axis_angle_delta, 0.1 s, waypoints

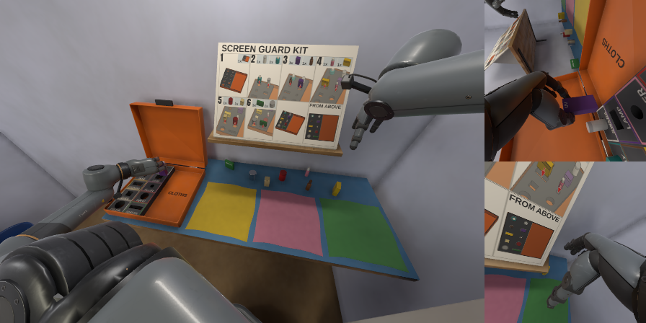R 629 4 377, 0 0 -100, 100 0 0, 96, tips 17 -13 122, 29 106 123, 6 107 125, -18 107 121. L 341 665 123, 72 47 -52, -61 77 -15, 15, tips 16 -25 124, 25 -68 125, 6 -45 64, -14 -43 56. Base. Head 35 42. Camera 118 48 629, 61 43 -67, 57 -82 0

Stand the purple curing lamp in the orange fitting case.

right position: 0.0 0.0 0.0
left position: -1.4 2.7 -1.1; rotation: -0.22 0.28 -0.93 7.0; gripper: 0.1; thumb: 0.1 -0.8 -0.2; index: -0.1 0.8 -0.2; middle: 0.0 0.1 0.1; ring: 0.0 0.0 0.0
base: 0.0 0.0 0.0
head: -0.3 0.0
